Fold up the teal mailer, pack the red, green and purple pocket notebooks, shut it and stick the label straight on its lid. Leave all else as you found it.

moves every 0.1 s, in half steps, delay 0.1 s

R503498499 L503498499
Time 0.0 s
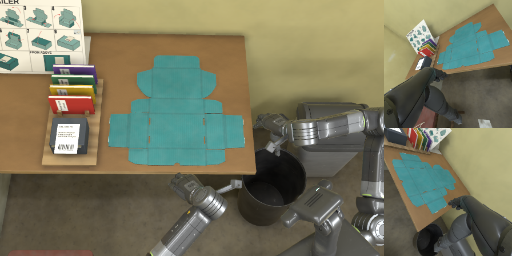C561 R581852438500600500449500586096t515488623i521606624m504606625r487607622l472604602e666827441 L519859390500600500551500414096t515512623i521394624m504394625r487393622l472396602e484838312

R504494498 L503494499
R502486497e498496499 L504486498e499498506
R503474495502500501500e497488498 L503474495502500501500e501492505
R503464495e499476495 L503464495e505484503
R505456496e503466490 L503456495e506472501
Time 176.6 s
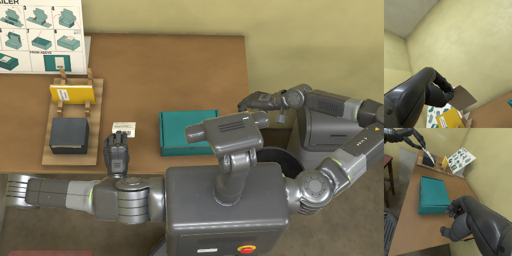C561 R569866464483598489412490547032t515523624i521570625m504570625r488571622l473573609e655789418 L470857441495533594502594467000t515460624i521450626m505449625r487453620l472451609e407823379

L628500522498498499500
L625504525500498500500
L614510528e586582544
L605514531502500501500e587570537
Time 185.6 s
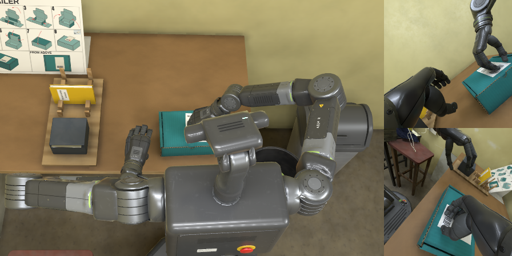C561 R529881456507599491400507497026t515527624i521568625m504567625r488568622l473570609e615794445 L477870445512579560483561422052t515486624i521420625m504419625r487419621l472418610e401811372

R458492496m500501500 L432482529480516502500
R465512496m500499499 L457488519
R485526498e479516504
R501522498e493512500 L502498501499502502500
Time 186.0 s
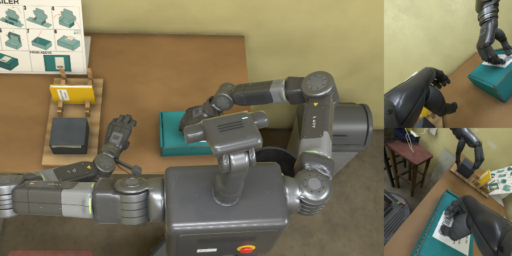C561 R523883456508599491400507497026t515527624i521568625m504567625r488568622l473570609e609796447 L467868448515585551477553419052t515486624i521420625m504419625r487419621l472418610e399801365

R504506500e497500501
R507490500m500502502
R504476505
R501476531
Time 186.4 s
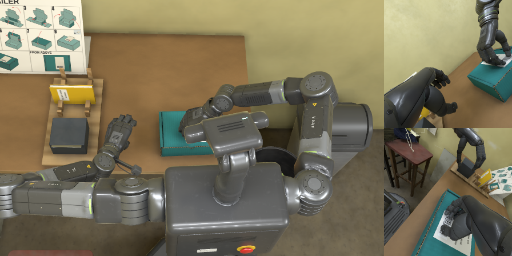C561 R523881456507599491400507497026t515527624i521568625m504568626r488568622l473570609e610794447 L468868449515585551476553419052t515486624i521420625m504419625r487419621l472418610e399801365

R497486556
R497494572
R496498570e478522501
R499514546m500499499e478520501
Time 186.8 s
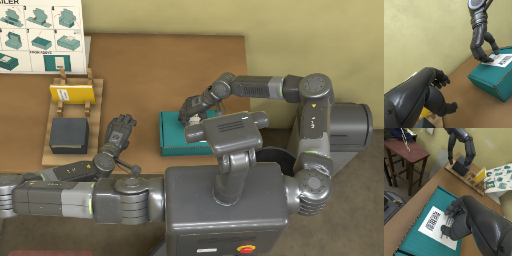C561 R522880470507599491400507497026t515527624i521568625m504568626r488568622l473570609e607799447 L468867449515585551476553419052t515486624i521420625m504419625r487419621l472418610e399801365

R501526519
R503522499
R504504498
R505490499
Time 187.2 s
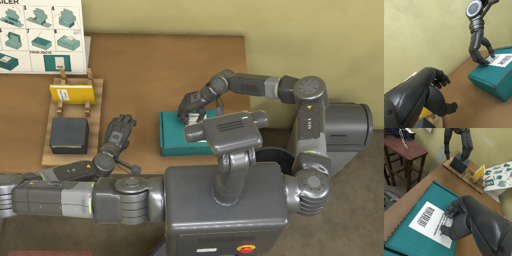C561 R522883471507599491400507497025t515527624i521567625m504566624r488567622l473570609e605802447 L467868448515585551476553419052t515486624i521420625m504419625r487419621l472418610e399801365

R513476498m500502502
R552476503m500501501
R590490504e569490485
R577512503 L504496498
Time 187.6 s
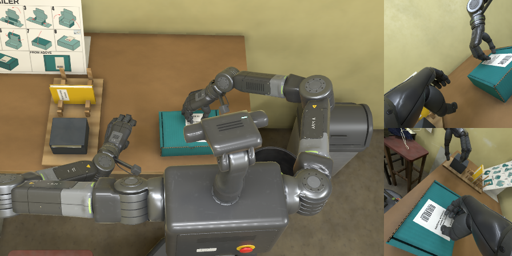C561 R531880472507599491400507497026t515527624i521568625m504568626r488568622l473570609e614799445 L467868449515585551476553419052t515486624i521420625m504419625r487419621l472418610e399801365

R533526499
R504522498
R497506501
R502490501
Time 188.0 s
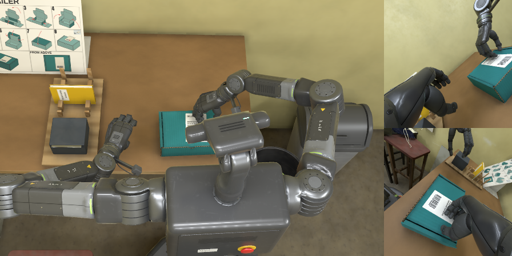C561 R535883472507599491400507497025t515527624i521568625m504565624r488568622l473570609e616801444 L468867448515585551476553419052t515486624i521420625m504419625r487419621l472418610e399801365

R503476495
R506478471
R507490441e518474497
R508500423e522474494
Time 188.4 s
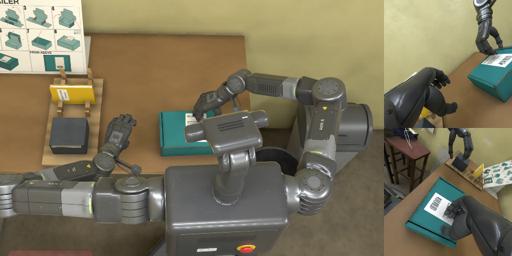C561 R535880467507599491400507497026t515527624i521568625m504568625r488568622l473570609e619797444 L468867449515585551476553419052t515486624i521420625m504419625r487419621l472418610e399801365

R506502427e516476496
R503516451
R502526480
R502522497
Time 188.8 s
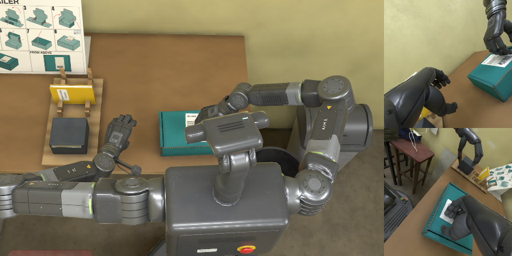C561 R536883456507599491400507497026t515527624i521568625m504567625r488568622l473570609e621796443 L468867448515585551476553419052t515486624i521420625m504419625r487419621l472418610e399801365

R503506502
R506490501
R509474501
R522454502
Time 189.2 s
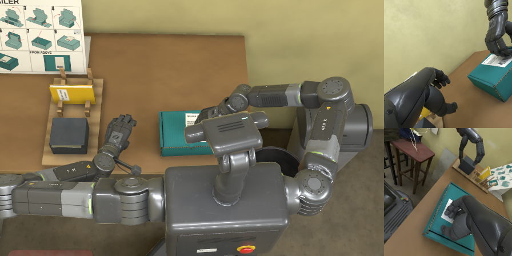C561 R536881457507599491400507497026t515527624i521568625m504568625r488568622l473570609e622795443 L468867448515585551476553419052t515486624i521420625m504419625r487419621l472418610e399801365

R541442501502502501500e546462481
R571450498503520506500e579462461
R593464492504540514500e605464439
R602472488502552520500e619480417
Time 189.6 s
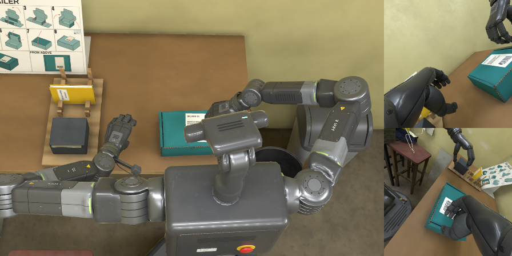C561 R551871456499600493401500515026t515527624i521568625m504568626r488568622l473570609e637788435 L468867449515585551476553419052t515486624i521420625m504419625r487419621l472418610e399801365

R600470487504554521500e616496401
R596472487505554519500e609514386 Le500500500
R588472489503550518500e595520382
R558482492502532513500e558518418
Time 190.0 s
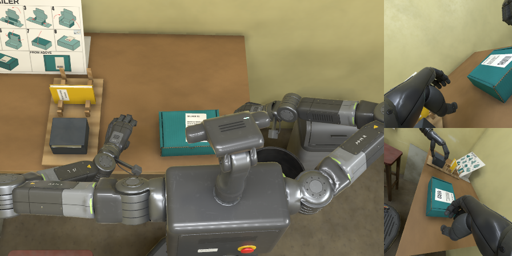C561 R568866454485599499412488546026t515527624i521568625m504568626r488568622l473570609e659789413 L468867448515585551476553419052t515486624i521420625m504419625r487419621l472418610e399801365

R523494497500512504500
hold
R498500503
hold
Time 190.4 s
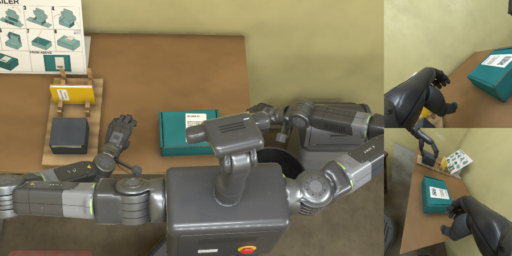C561 R570865454483599499415486551026t515527624i521568625m504568626r488568622l473570609e662790408 L468867448515585551476553419052t515486624i521420625m504419625r487419621l472418610e398801365

hold
hold
R504500500 L502498497
L502498497
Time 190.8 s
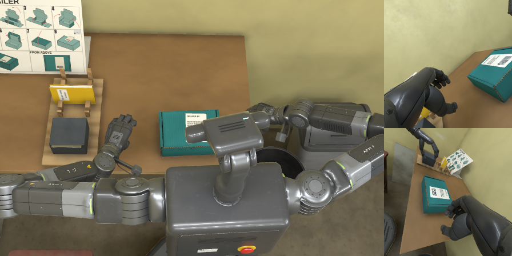C561 R571865454483599499415486551026t515527624i521568625m504568626r488568622l473570609e662790408 L468867448515585551476553419052t515486624i521420625m504419625r487419621l472418610e398801365

hold
hold
hold
hold
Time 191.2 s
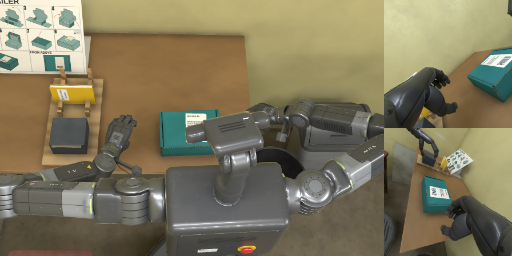C561 R571865454483599499415486551026t515527624i521568625m504568626r488568622l473570609e662790408 L468867448515585551476553419052t515486624i521420625m504419625r487419621l472418610e398801365

hold
L502498501
hold
hold
